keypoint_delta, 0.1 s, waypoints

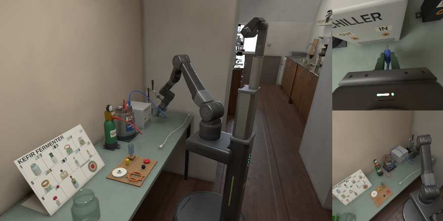R -76 721 1764, -51 85 10, 34 9 94, 16. Base. Camera 1593, 0 36 93, 100 -1 0

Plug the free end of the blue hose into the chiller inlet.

R488500504505501515494499485 B500500500
